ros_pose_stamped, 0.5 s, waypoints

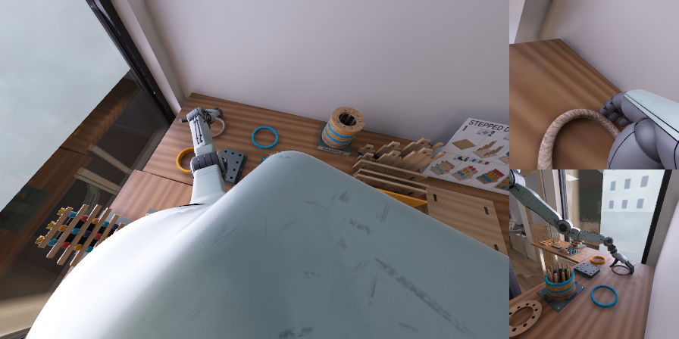R 647 -497 827, 1 -2 -100, 38 -93 3, 115, tips 20 -33 136, 27 143 138, 5 144 138, -16 145 133. Base. Head -57 64. Camera 64 -52 1672, 24 -37 -90, -84 -54 0
pose: {position: {x: 0.6468, y: -0.4968, z: 0.8269}, orientation: {x: 0.981, y: 0.191, z: 0.004, w: 0.013}}
gripper: {position: 0.1152}
thumb: {thumb_x: 0.0195, thumb_y: -0.0332, thumb_z: 0.1358}
index: {index_x: 0.0269, index_y: 0.1426, index_z: 0.1376}
middle: {middle_x: 0.0054, middle_y: 0.1440, middle_z: 0.1381}
ring: {ring_x: -0.0160, ring_y: 0.1450, ring_z: 0.1334}
base: {forward: 0.0000, left: 0.0000, turn_left: 0.000}
head: {pan: -0.999, tilt: 1.119}

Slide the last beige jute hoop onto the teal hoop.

pose: {position: {x: 0.6469, y: -0.4969, z: 0.8273}, orientation: {x: 0.981, y: 0.191, z: 0.004, w: 0.013}}
thumb: {thumb_x: 0.0196, thumb_y: -0.0329, thumb_z: 0.1353}
index: {index_x: 0.0270, index_y: 0.1374, index_z: 0.1409}
middle: {middle_x: 0.0052, middle_y: 0.1389, middle_z: 0.1407}
ring: {ring_x: -0.0160, ring_y: 0.1342, ring_z: 0.1406}
